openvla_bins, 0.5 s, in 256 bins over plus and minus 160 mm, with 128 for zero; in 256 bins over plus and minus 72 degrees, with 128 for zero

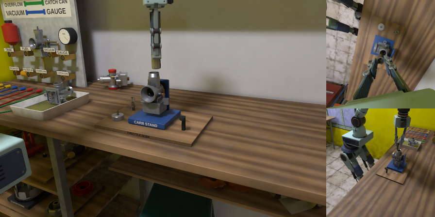R -21 -171 731, 2 94 34, -13 -34 93, 25. Camera 328, -2 -94 -34

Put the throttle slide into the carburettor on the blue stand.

123 127 135 128 129 128 33
